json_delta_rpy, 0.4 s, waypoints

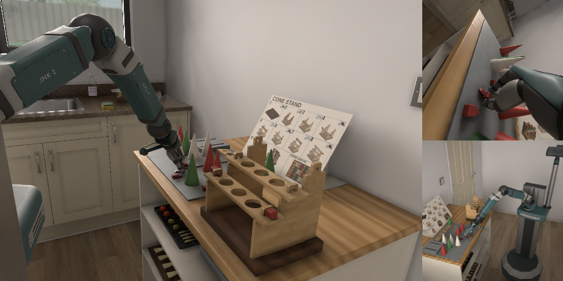R 575 -466 29, -7 -39 -92, 96 -26 4, 5, tips 16 33 125, 16 61 126, 7 44 67. Base. Camera -439 -244 473, 90 -30 -31, -30 -95 4

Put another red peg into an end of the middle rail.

{"arm": {"position": {"x": -108.9, "y": 29.8, "z": 102.3}, "rotation": {"roll": 0.7, "pitch": -0.2, "yaw": -5.2}, "grip": 0.00, "thumb": {"thumb_x": 0.6, "thumb_y": 5.5, "thumb_z": -1.3}, "index": {"index_x": 0.6, "index_y": -5.0, "index_z": -1.3}, "middle": {"middle_x": -0.1, "middle_y": -0.1, "middle_z": 0.7}}, "base": {"forward": -0.1, "left": 0.0, "turn_left": 0.0}}
